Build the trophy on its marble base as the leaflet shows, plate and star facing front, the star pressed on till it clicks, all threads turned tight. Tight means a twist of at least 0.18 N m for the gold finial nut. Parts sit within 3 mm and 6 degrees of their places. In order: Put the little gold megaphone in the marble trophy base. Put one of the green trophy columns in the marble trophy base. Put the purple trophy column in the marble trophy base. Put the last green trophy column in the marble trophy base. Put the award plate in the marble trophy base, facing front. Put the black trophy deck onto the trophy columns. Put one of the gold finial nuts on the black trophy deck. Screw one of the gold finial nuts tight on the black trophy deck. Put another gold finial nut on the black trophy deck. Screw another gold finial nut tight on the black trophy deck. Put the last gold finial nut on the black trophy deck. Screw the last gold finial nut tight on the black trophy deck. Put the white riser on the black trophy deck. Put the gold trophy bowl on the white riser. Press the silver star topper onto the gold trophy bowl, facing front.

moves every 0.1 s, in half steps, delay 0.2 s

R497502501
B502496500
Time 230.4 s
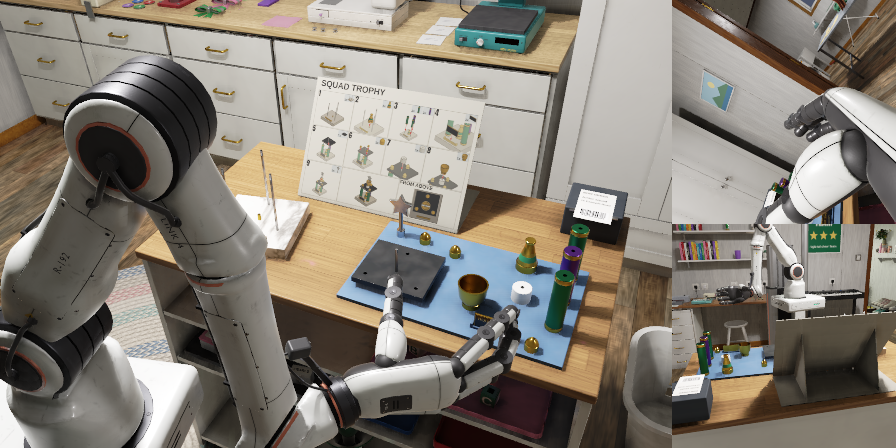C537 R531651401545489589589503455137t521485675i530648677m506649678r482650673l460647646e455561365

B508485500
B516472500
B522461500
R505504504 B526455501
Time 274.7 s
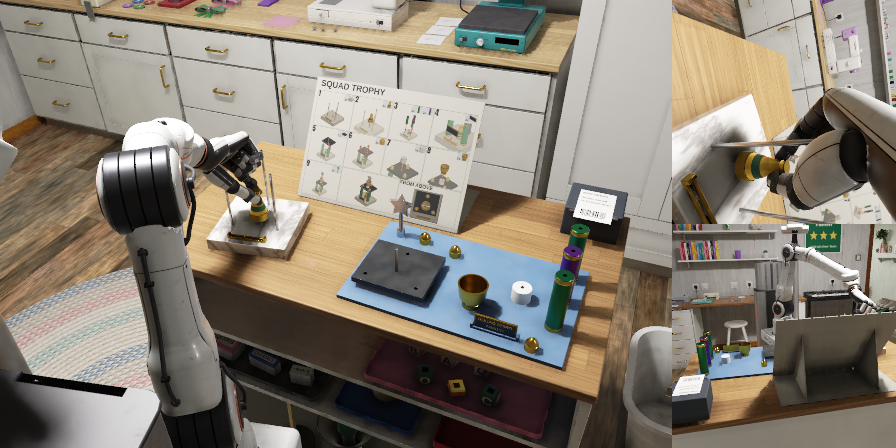C537 R445693541557582506494496600004t522548676i523583678m509564589r485561579l469560572e435604408

R500512500
hold
hold
Rt502514496i501487496
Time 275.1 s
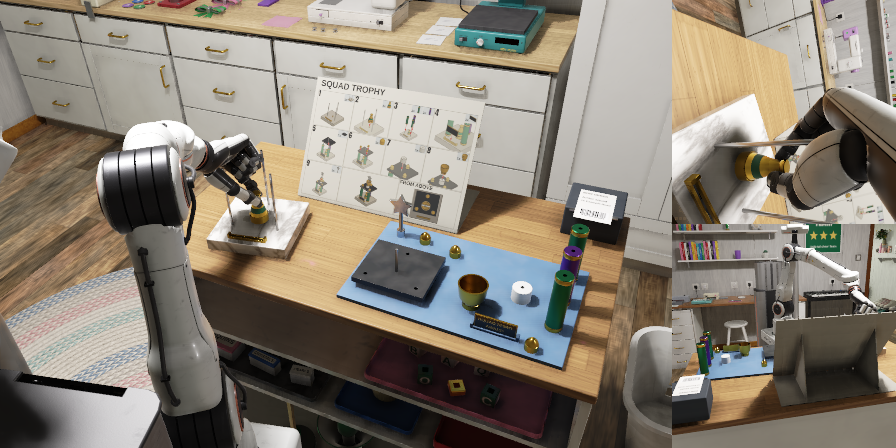C537 R445694541557582506494496600004t521548676i523583678m509564589r485561579l469560572e435604409

Rt501505499i501496499
Rt500499500i500501500
Rt500499500i500501500
Rt500498500i500501500
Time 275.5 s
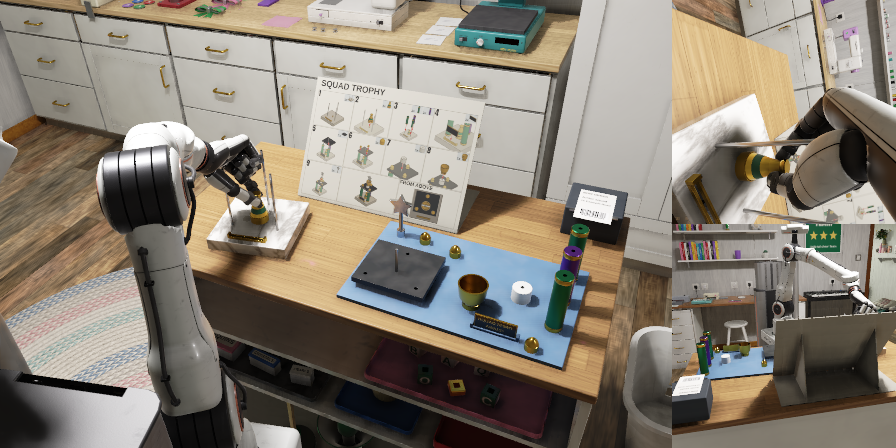C537 R445694541557582506494496600007t521547677i523585679m509564589r485561579l469560572e435604409

Rt500498500i500502500
Rt500494500i499506500m500499502r500499502l500499502
Rt500494500i498508499m500501505
Rt500496500i499505500m500499507r500497508l501497507
Rt500499500m499498511r500498506l502496506
Rr501496506l501498507
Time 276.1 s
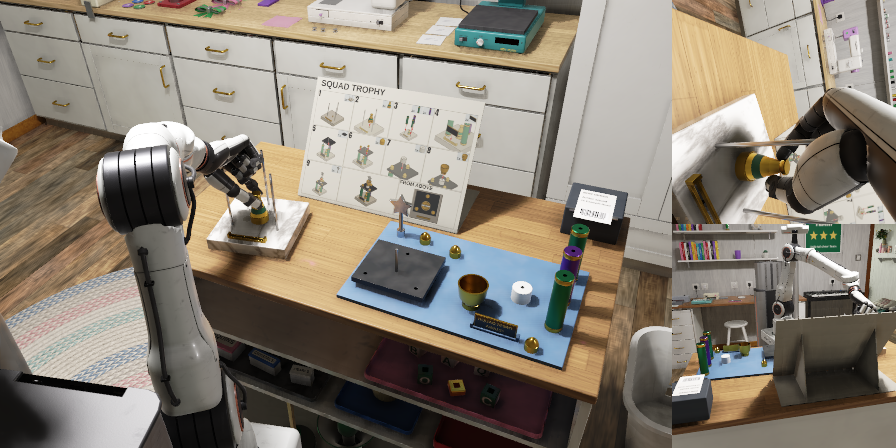C537 R445694541557582506494496600016t521541677i522591678m509564593r486560581l468559574e435604409

Rm500501505r501498505l501499505
Rm500500503l500501504
Rm500500503r500500503l501500503
Rr499501502
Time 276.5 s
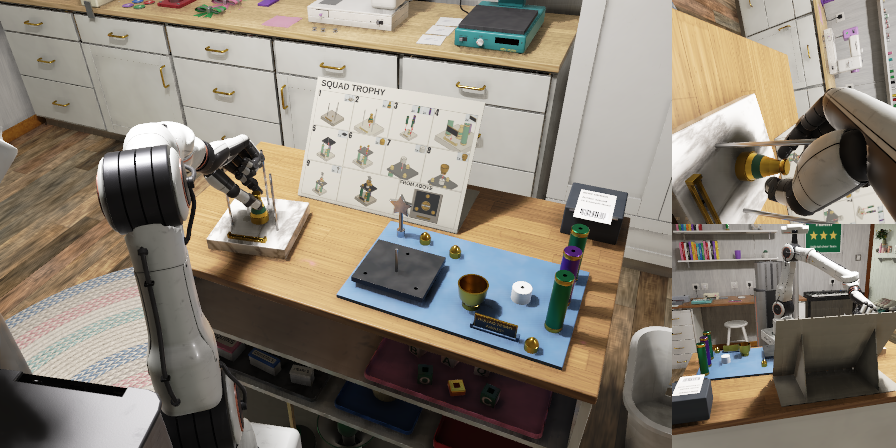C537 R445694541557582506494496600016t521540677i522593679m509563602r487556590l470555582e435604409

R501498498t500498500i499502499m500500502r499501502
R501484498t500493500i499507499
R500468500t500487500i499513500r500501501
R501448498i500512500
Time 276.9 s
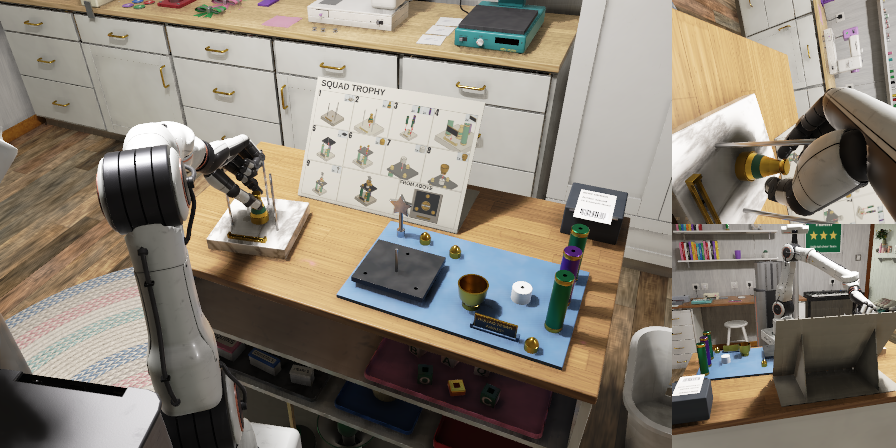C537 R445694540557582506494496600017t521540677i522593678m509562605r486557593l470556584e435604408

R504434497
R512416494
R520406490500500500500
R535406483500498500500
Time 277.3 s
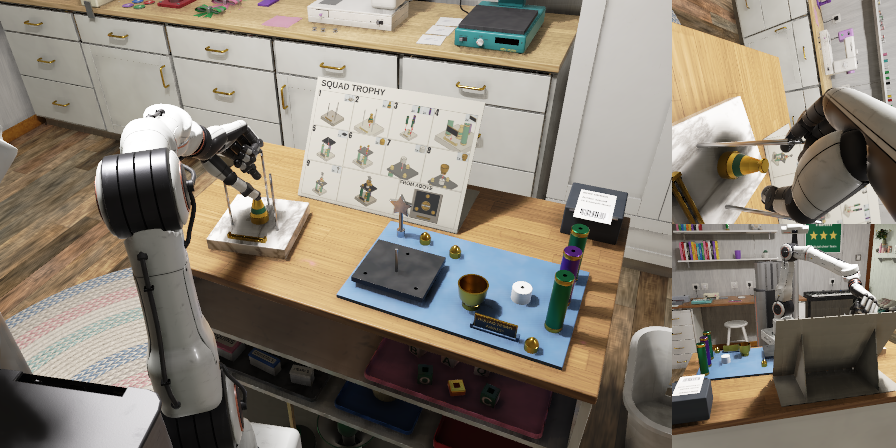C537 R445681540557582507494496600035t521528677i521606678m509562605r486557593l470556584e436603404

R551414478
R571434472
R584454467
R593476463498498499500
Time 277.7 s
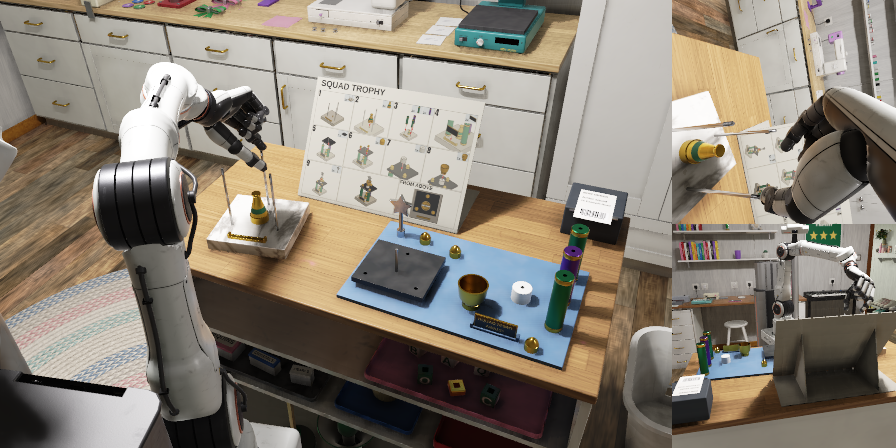C537 R454661536557582508492496600036t521527677i521606678m509562605r486557593l470556584e438602395

R597492460
R600504459
R595510459500500500500
R596514457
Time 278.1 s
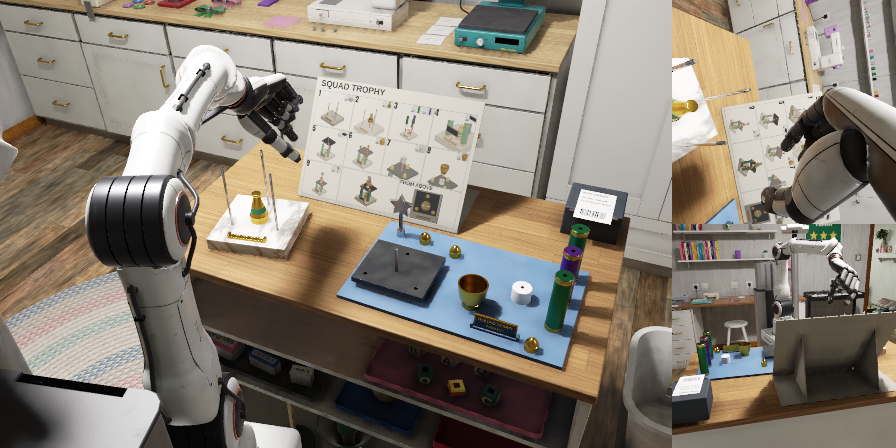C537 R475656528556582508491497600036t521527677i521606678m509562605r486557593l470556584e439602386

R597514456498498499500
R595514455
R595514455
R594514452498500499500
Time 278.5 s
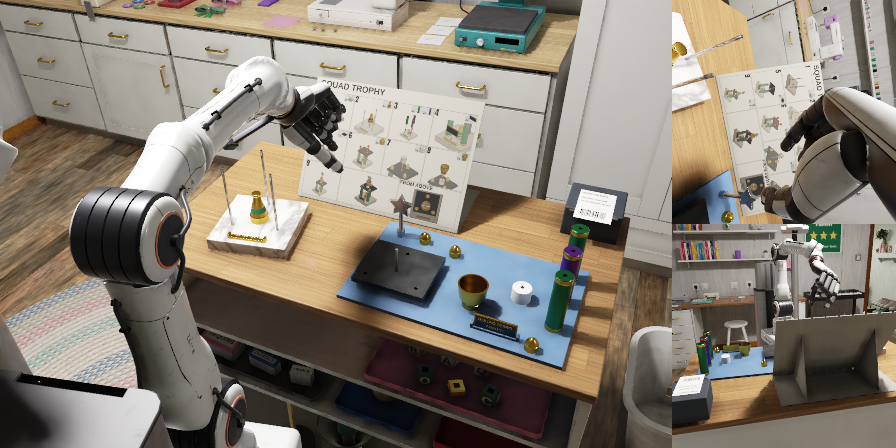C537 R496659519556583508489497599036t521527677i521606678m509562605r486557593l470556584e436602382

R591514453498498499500
R590514452
R589516449498500499500
R590514446498500499500
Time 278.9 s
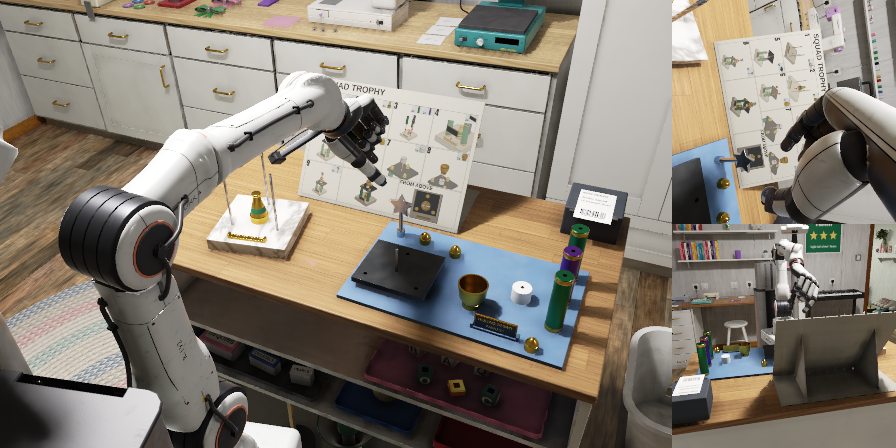C537 R517661508555583509488497599036t521527677i521606678m509562605r486557593l470556584e435602383

R589514445498498499500
R588514442
R585516443
R585514439496500498500
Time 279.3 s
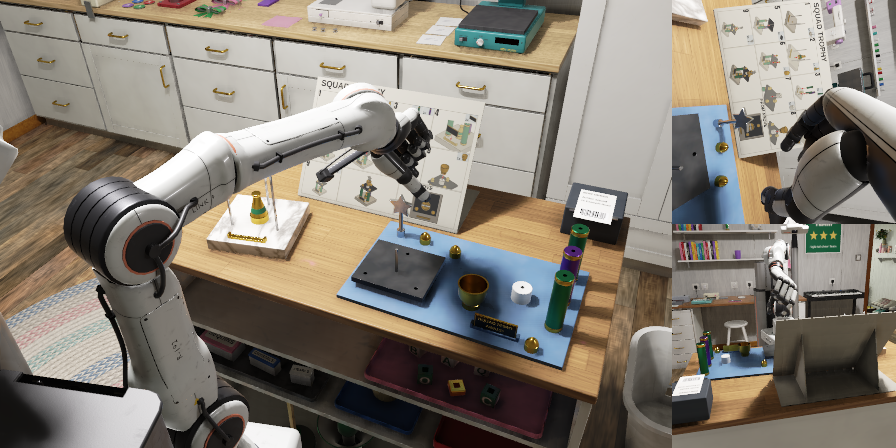C537 R536664496555583510486497599036t521527677i521606678m509562605r486557593l470556584e436602387

R581516437496498498500
R580514434
R581516433498500499500
R581514433
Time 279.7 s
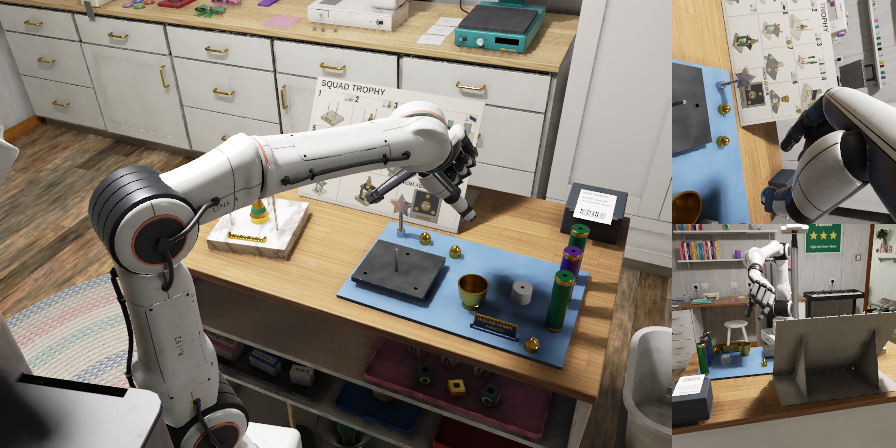C537 R555667483555583510485498599036t521527677i521606678m509562605r486557593l470556584e442602391

R579516434498500499500
R579516434496500498500
R579520434496500498500
R573524435498500499500
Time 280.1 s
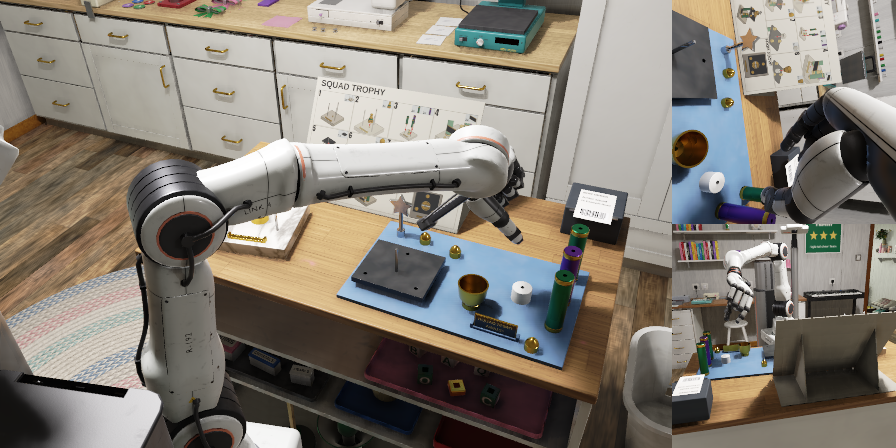C537 R573670467555583511484498599036t521527677i521606678m509562605r486557593l470556584e453603394

R569526440
R549528457498500499500
R529528476
R514518489
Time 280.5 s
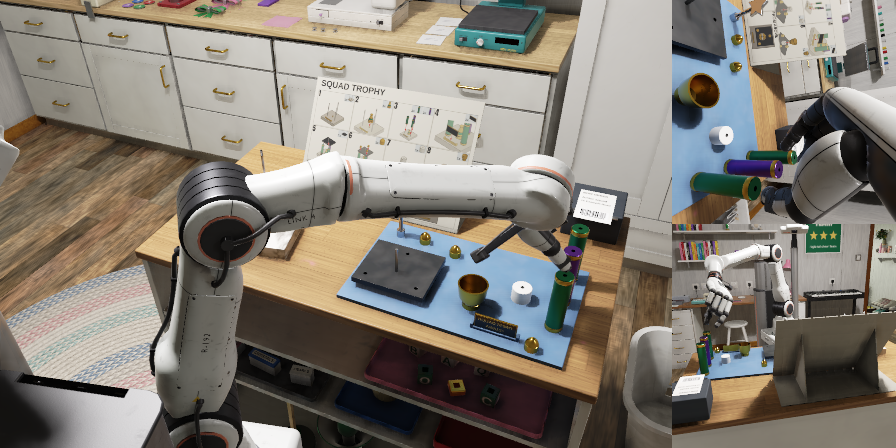C537 R589675454554583511483499599036t521527677i521606678m509562605r486557593l470556584e464605394

hold
hold
hold
R497502501
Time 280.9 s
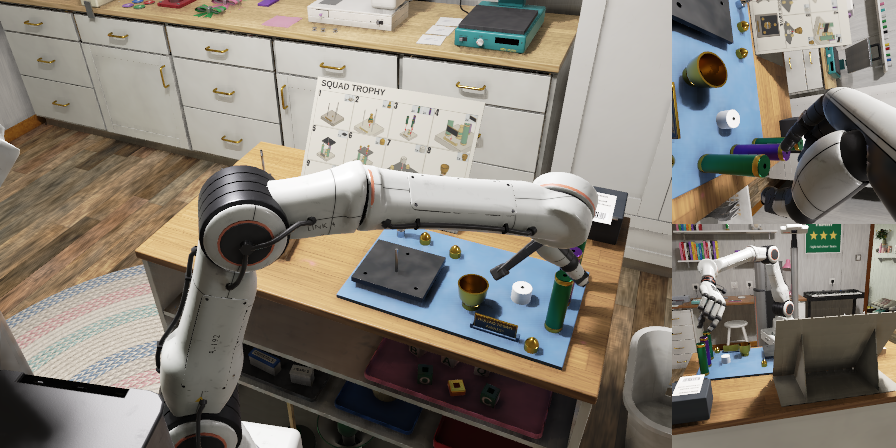C537 R592677451555583510483499599036t521527677i521606678m509562605r486557593l470556584e466606394

hold
R495502502
hold
hold
hold
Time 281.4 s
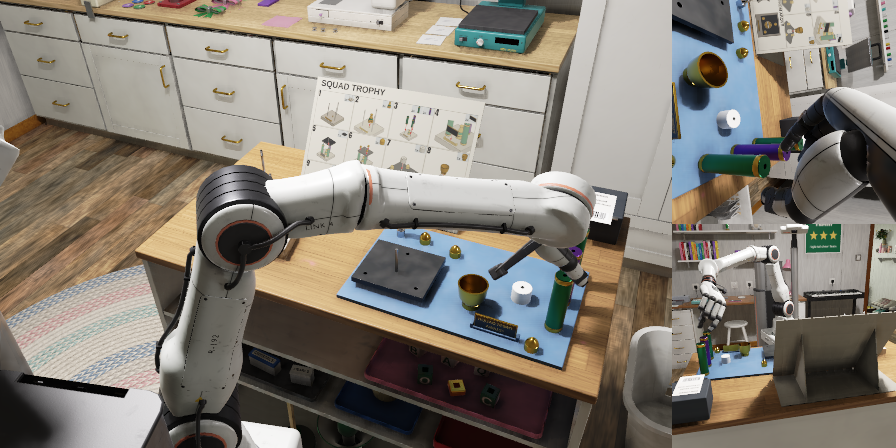C537 R591678451555583510483500599036t521527677i521606678m509562605r486557593l470556584e466606394

R496520500t501506500i500496500
R493538497
R493544497i500496500
R495538497t500504500i500496500
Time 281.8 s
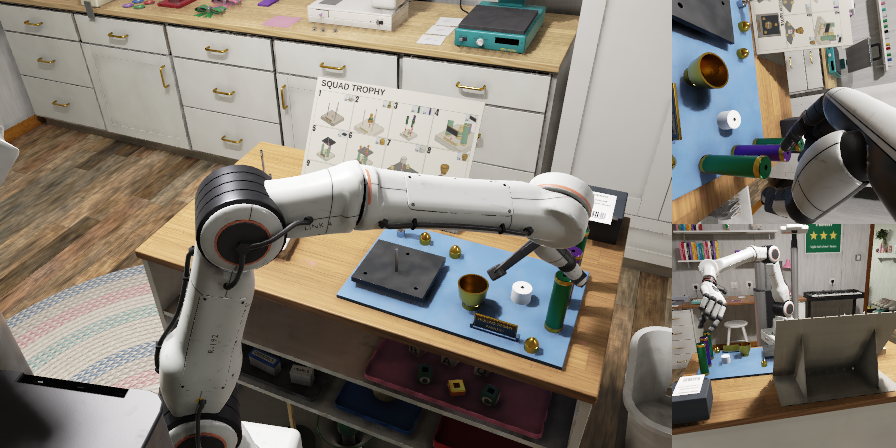C537 R591680451555583510483500599032t521530677i522604678m509562605r486557593l470556584e466606394

R496524500t500504500i500496500
Ri500496500
R499502502t500504500i500496500
Rt499504500i499496500
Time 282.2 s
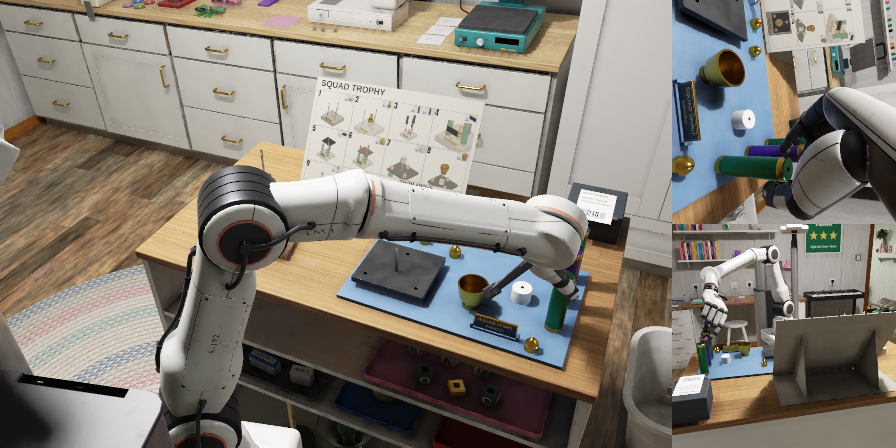C537 R590687451555583510483500599024t522535677i522600678m509562605r486557593l470556584e466606394

Rt499504500i499496500
Rt500504500i500496500
Rt500504500i500495500
Rt500504500i500495500
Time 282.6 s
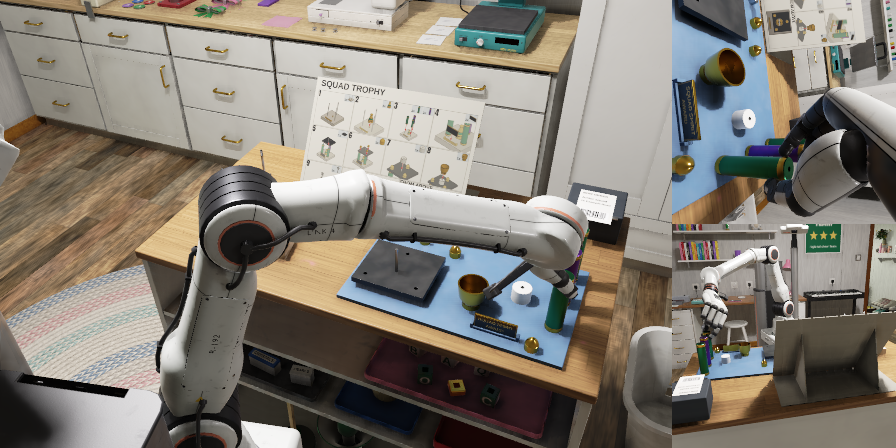C537 R590687451555583510483500599018t521540677i521596678m509562605r486557593l470556584e466606394

Rt500504500i500495500
Rt500500499i500499500
R497498501t501509497i501491497m500500498r500500499l500500499
R497484501t502518494i503482494m500499495r500500496l500500496
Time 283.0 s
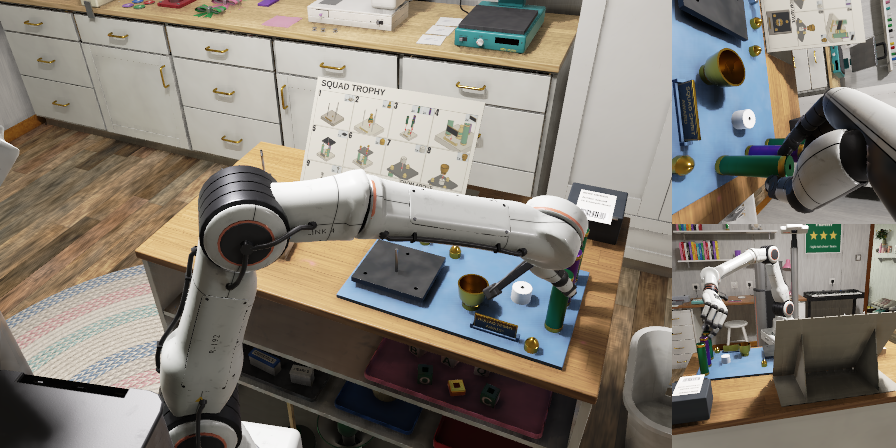C537 R590687451555583510483500599013t521543677i522592678m509562605r486557593l470556584e466606394

R496464503t502524492i504476492l501500496
R483444516500496500500t502524493i503478493m500500495r500500496l501501496
R466434533500492500500t502523493m500500495r500500496l501501496
R449440551500490500500r500501496
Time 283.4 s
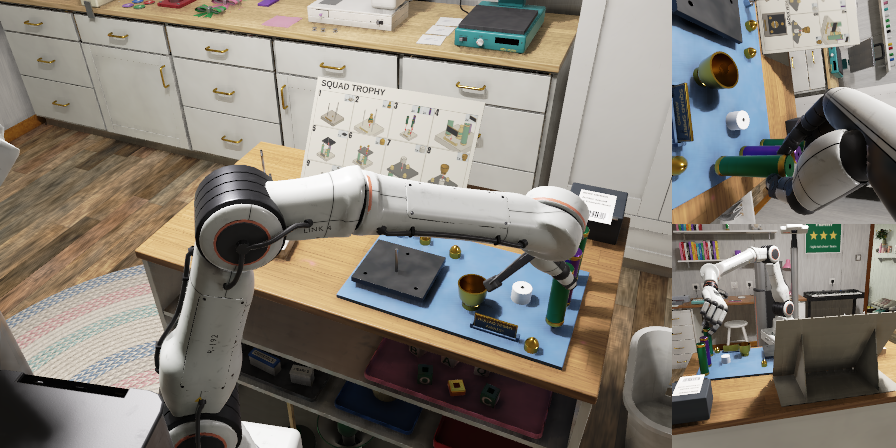C537 R589679452555583511482499598010t522545676i522590677m509561600r486557589l470556580e464605394

R436452564500486500500m500500496r500501496l500501497
R430464571499484502500m500500496r500501496l500501497
R430470571500482500500
R428474572502480501500m500500496r499501496l500501497
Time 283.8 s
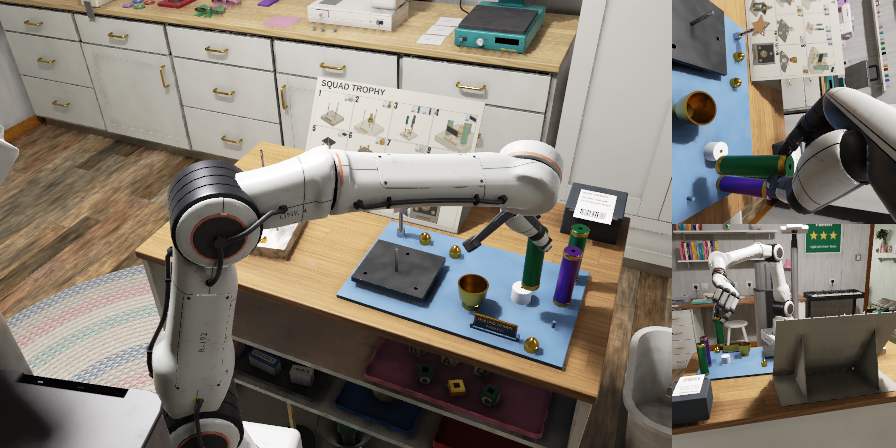C537 R574667468553583516471500596010t522545676i522590677m509562594r486558584l470558576e457604395

R426476571502480501500
R425476573501478503500m500501497r499502498l500501498
R424476570501478503500
R423476567502476501500m500502498r500502499l500501499
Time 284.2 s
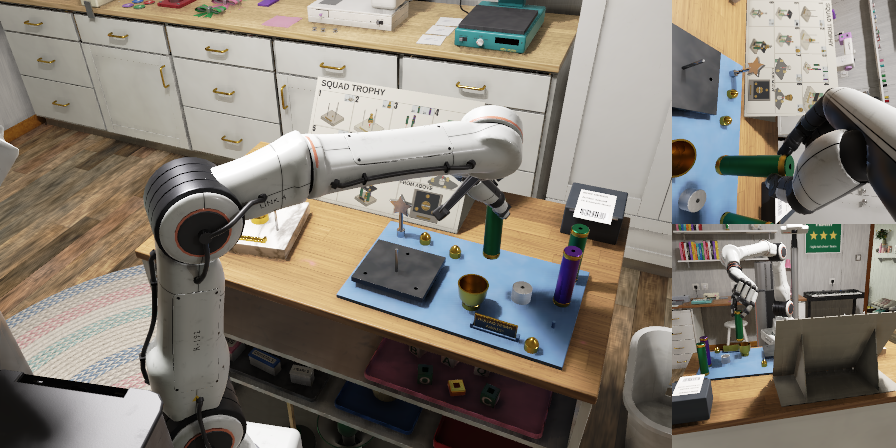C537 R558661484550583524457500590010t522545676i522590677m510562590r486559580l469559573e452603395

R420476564502476501500
R420476561501476503500
R418476560501474503500
R417476558502474501500
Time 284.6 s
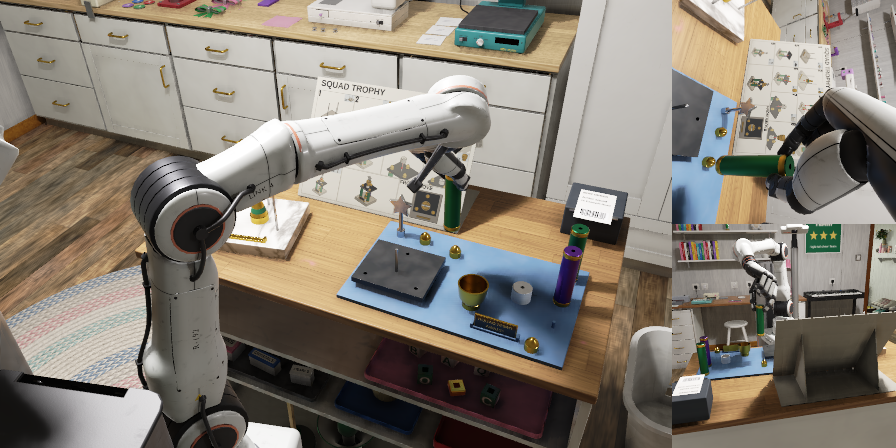C537 R543656496546583532443500582011t522545676i522590677m510564589r486560580l469560572e449602396

R414476554504474502500
R410476552503474504500
R412478549501474503500
R409478545501474503500
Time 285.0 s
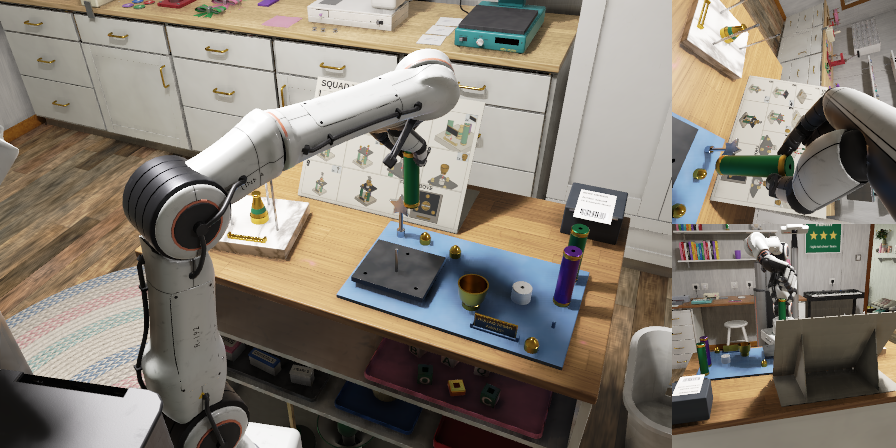C537 R524651509539583540429499570011t522545676i522590677m510564589r486560580l469560572e447602396

R407478542501474503500
R406476539501474503500
R405476536501476503500
R403478531501476503500
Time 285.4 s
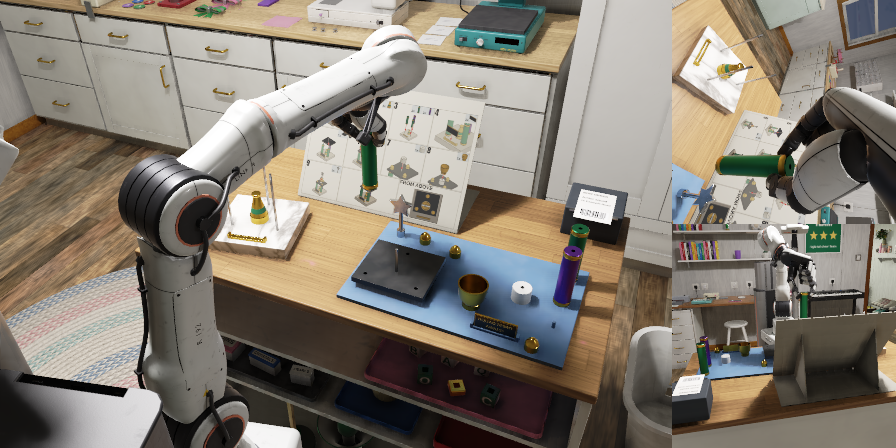C537 R504645519530583547417499555011t522545676i522590677m510564589r486560580l469560572e446602397

R401478526501476503500
R398478522501474503500
R400478518501476503500
R400478518501478503500
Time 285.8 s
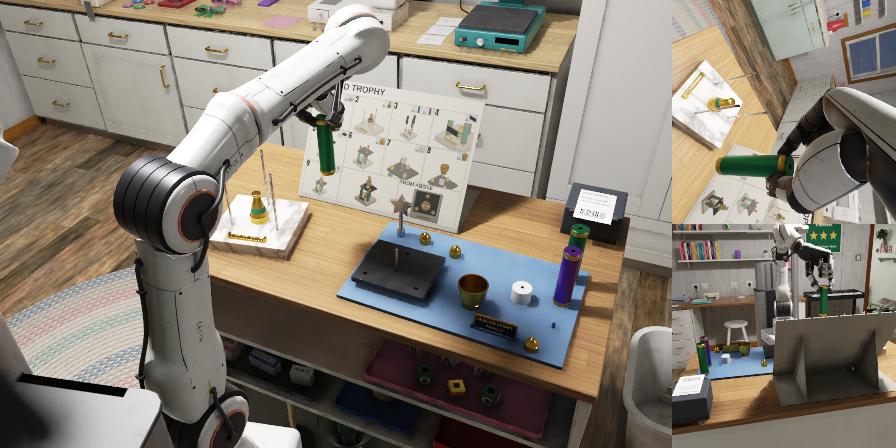C537 R481640525521583551408499539011t522545676i522590677m510564589r486560580l469560572e445602398

R399478516501478503500
R396480517501478503500
R399482516501480503500
R401486517501482503500
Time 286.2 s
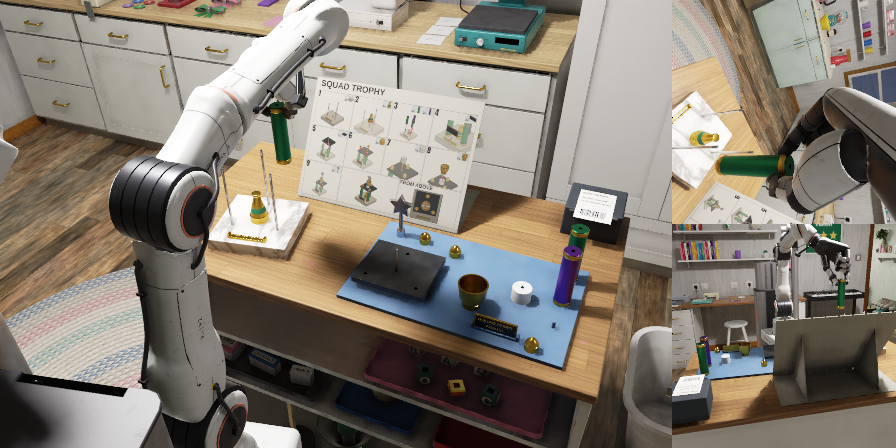C537 R459635529512583554403499524011t522545676i522590677m510564589r486560580l469560572e443602399

R399494516501482503500
R403512518501484503500
R417528516501486503500
R446540510503490504500
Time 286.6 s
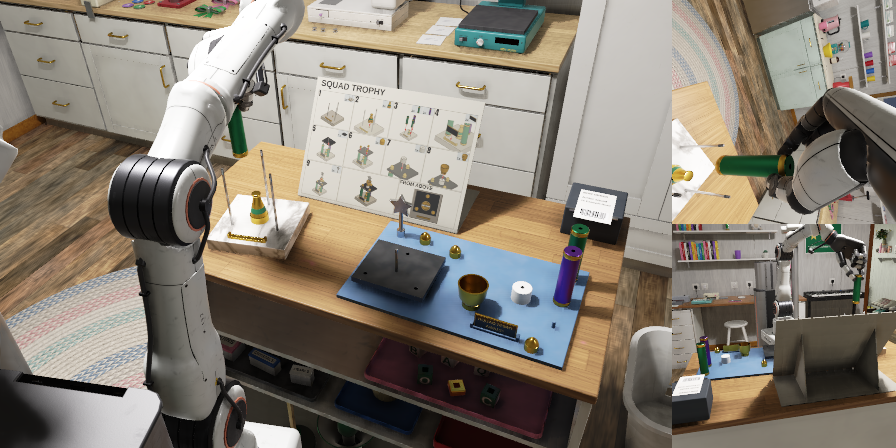C537 R437634533505583555401498512011t522545676i522590677m510564589r486560580l469560572e442602401

R479540503
R496526498
R501510498
hold
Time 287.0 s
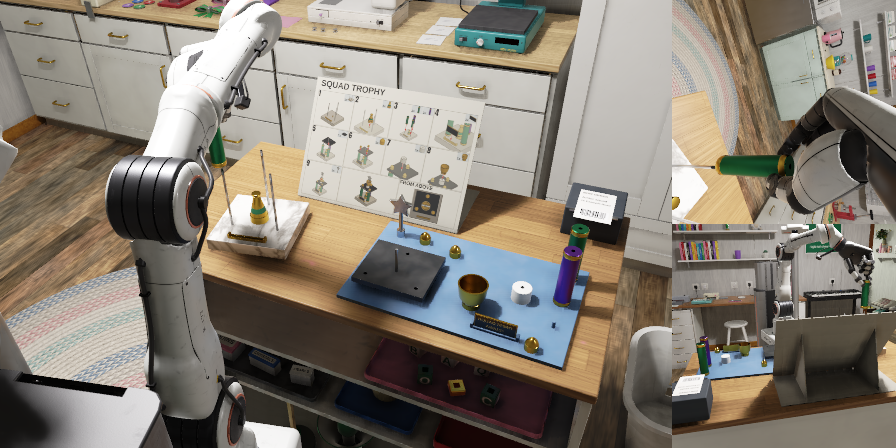C537 R429640534502583556400497507011t522545676i522590677m510564589r486560580l469560572e441602400

hold
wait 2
R503502499
hold
hold
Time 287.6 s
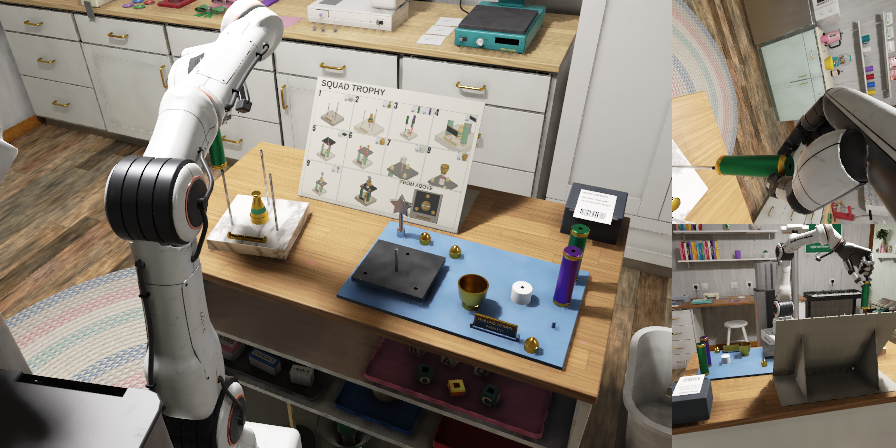C537 R429641534501583556400497507011t522545676i522590677m510564589r486560580l469560572e441602400

hold
R503504504498500499500
R503508508
R503508508498500499500
hold
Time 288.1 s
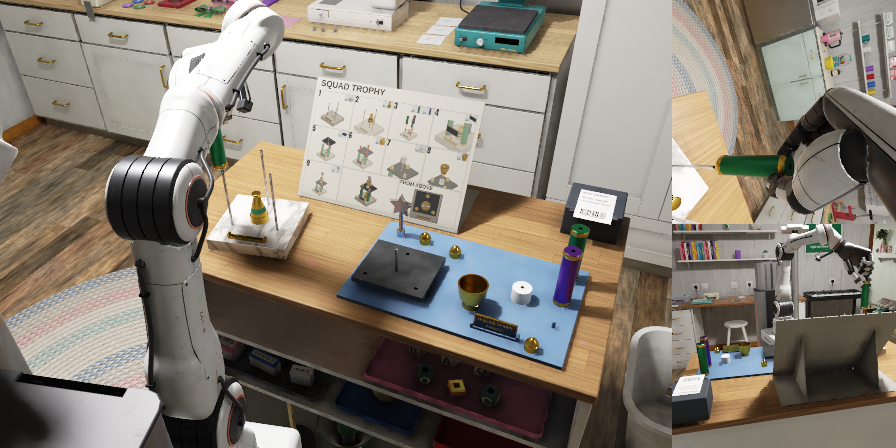C537 R430641535502583555400497507011t522545676i522590677m510564589r486560580l469560572e441603402

R501502498
hold
hold
R500504500
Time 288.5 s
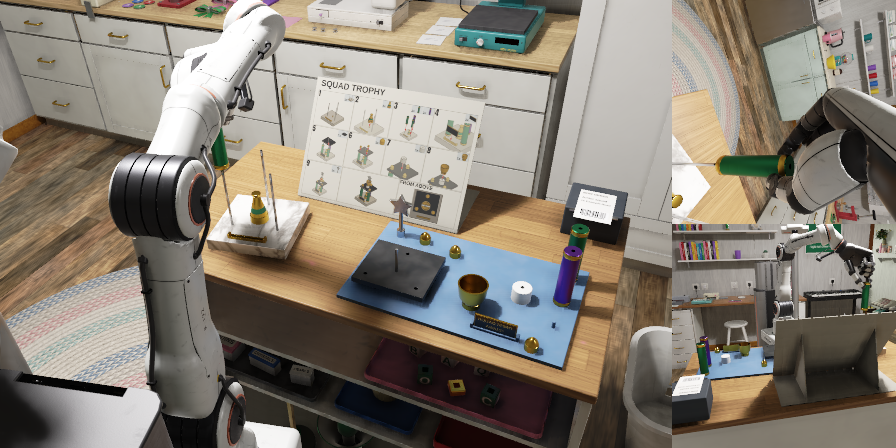C537 R430642535502584555400497507011t522545676i522590677m510564589r486560580l469560572e442603402

R498504499502500501500
R498506499
R501506498
R500508500
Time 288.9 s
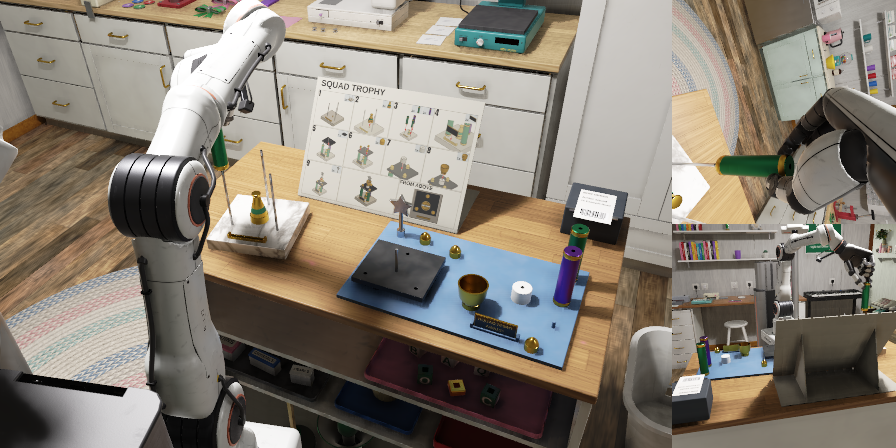C537 R430642536502583556400497507011t522545676i522590677m510564589r486560580l469560572e441603402

R500510500
R500512500
R501510498
hold
